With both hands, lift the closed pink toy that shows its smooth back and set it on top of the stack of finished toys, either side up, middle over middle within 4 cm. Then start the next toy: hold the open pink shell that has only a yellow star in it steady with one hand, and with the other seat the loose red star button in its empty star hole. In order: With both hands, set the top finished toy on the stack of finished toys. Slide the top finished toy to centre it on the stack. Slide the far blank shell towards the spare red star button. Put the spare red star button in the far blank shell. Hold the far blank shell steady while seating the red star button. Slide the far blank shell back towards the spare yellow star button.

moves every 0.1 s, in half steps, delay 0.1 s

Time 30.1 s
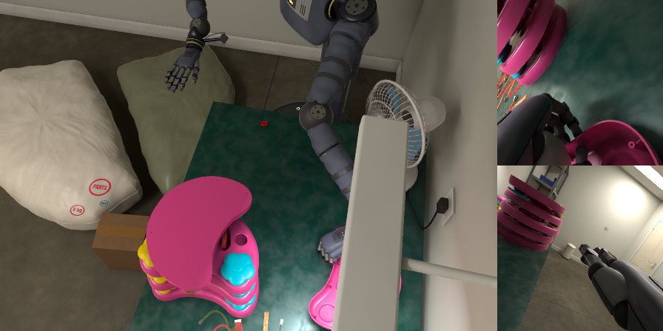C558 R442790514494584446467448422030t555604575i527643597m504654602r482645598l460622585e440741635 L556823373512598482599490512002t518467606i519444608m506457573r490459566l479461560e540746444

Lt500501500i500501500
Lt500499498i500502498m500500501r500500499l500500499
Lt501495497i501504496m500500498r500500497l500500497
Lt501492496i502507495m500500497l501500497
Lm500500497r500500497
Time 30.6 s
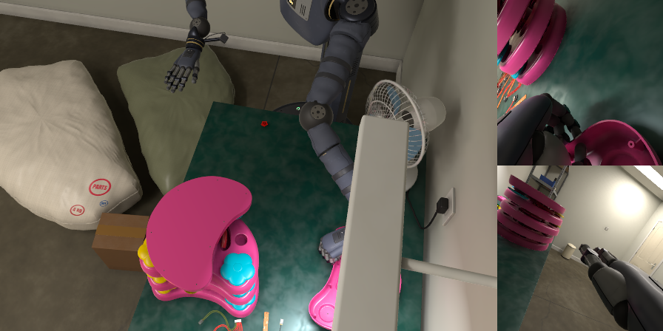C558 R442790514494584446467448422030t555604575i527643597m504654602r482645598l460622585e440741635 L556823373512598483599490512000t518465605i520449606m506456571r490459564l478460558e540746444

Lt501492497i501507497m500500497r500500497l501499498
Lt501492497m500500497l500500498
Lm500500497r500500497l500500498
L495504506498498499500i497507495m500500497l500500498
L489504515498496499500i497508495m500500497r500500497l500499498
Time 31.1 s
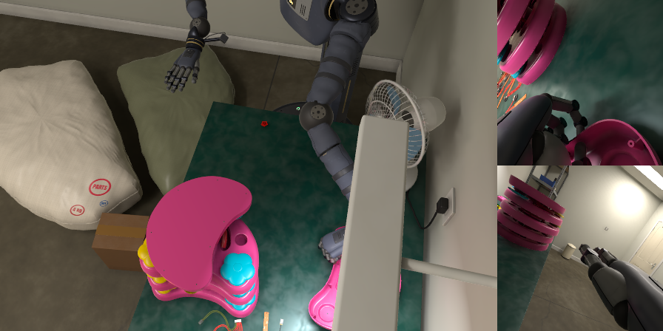C558 R442790514494584446467448422030t555604575i527643597m504654602r482645598l460622585e440741635 L556823373513598482599490513000t518464605i524449607m506456566r490460560l479460554e541746444

L480502525500496500500
L471502533502494501500t502492496m500499498r500499498l500499498
L464502543500490500500e443488531
L459502549500488500500e437484539
L458502554501488498500t504491496r499499499l500499499e438484541
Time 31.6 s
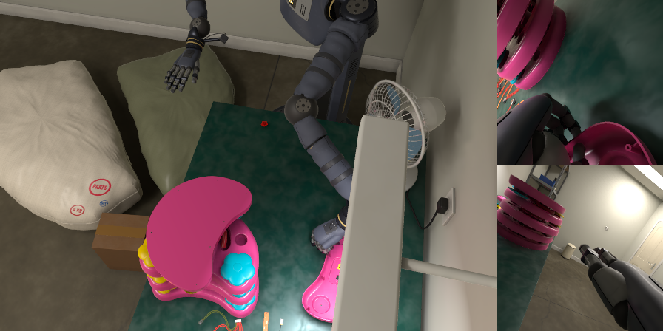C558 R442790514494584446467448422030t555604575i527643597m504654602r482645598l460622585e440741635 L550823381514598483598490520000t516464605i519449607m506455563r491459557l478459552e530745450

L458502554501488498500
L456502554500488500500
L456502554500486500500
L458502554502486501500
L457500553502488501500e456478547
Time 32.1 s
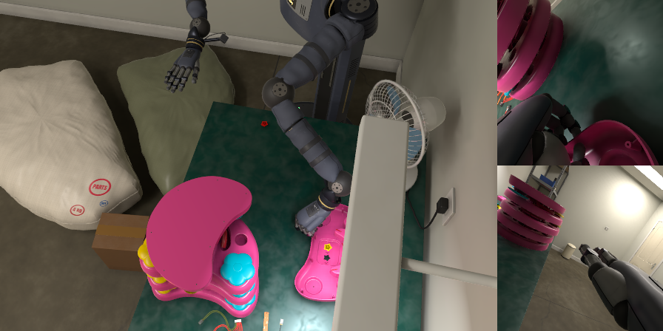C558 R442790514494584446467448422030t555604575i527643597m504654602r482645598l460622585e440741635 L538823395516598485594489531000t516464605i519449607m506455563r490458556l478458551e515741462

L457500553500488500500e457468545
L457502553500486500500e462454539
L458500554501486498500e469440529
L460500552501488498500e474436526
L460500548500488500500e481436519
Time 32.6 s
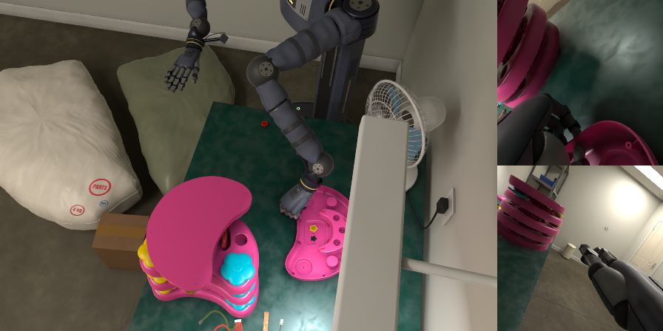C558 R442790514494584446467448422030t555604575i527643597m504654602r482645598l460622585e440740635 L527823409518598487590489542000t516464605i519449607m506455563r490458556l478458551e504731473

L463500547500488500500e488438513
L469500539500490500500t504492497r500499499e493450507
L475500531500492500500e498458503
L483500520500494500500e502472501
L491502513e502482497
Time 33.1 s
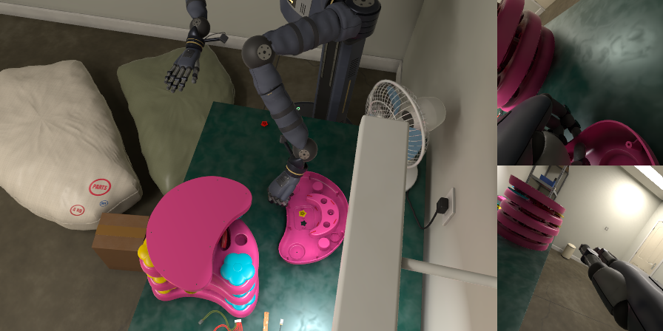C558 R442790514494584446467448422030t555604575i527643597m504654602r482645598l460622585e441740635 L519823420519598488586490550000t517464606i519449607m506455563r490457556l478458551e501716477

Le501492498
L499502502
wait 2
Lt502494497i501506496
Lt501498499i500502499
Lt500501500i500499500
L501500498t500502500i500498500
Lt500504500i500496500
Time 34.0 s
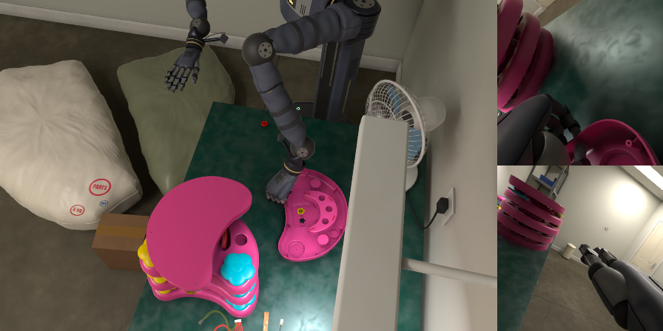C558 R442790514494584446467448422030t555604575i527643597m504654602r482645598l460622585e440741635 L518823421519598488585489551000t517465606i519448607m506455563r490457556l478458551e501713476

Lt500505502i499495500
L500500500t500502500i499493500m500501503r500501502l500501502
Lt500498500m500501507r500501504l500501503
Lm500502507r500503505l501502506
Li500499501m500500506r500501506l500501503
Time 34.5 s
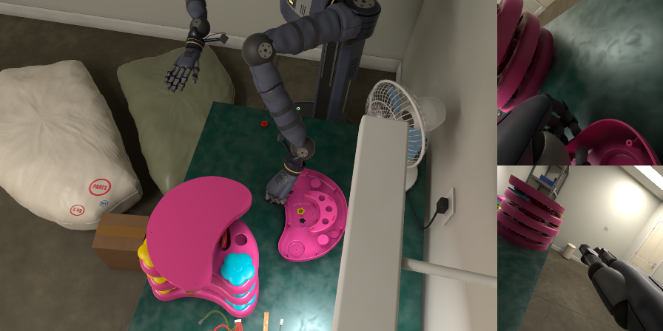C558 R442790514494584446467448422030t555604575i527643597m504654602r482645598l460622585e440741635 L518823421519598488585490551004t517468606i518440607m506457568r490459559l478459553e501714476

Lm500499505r500500504l501502503
Lm500500503r500499503l501501503
Lm500500503r500500502
L500500500m500499503
L500494500
L500486500e507474490
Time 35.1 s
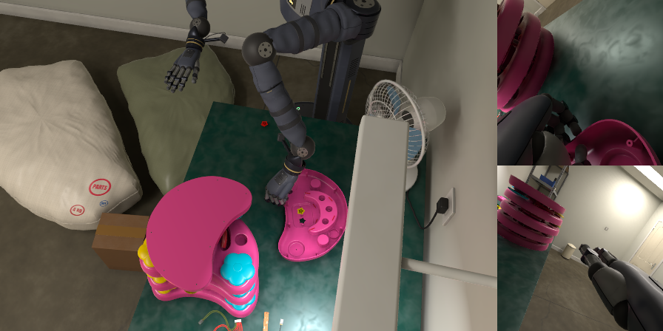C558 R442790514494584446467448422030t555604575i527643597m504654602r482645598l460622585e440741635 L518823421519598488585490551003t517467606i518439608m506457573r490459565l479461559e501713477

L501476498r500500501e514456481
L498470496499498502500l500500501e518452479
L485474484490498510500e518464479
L472478467480494520500e520480475
L468482449470492528500e508514486
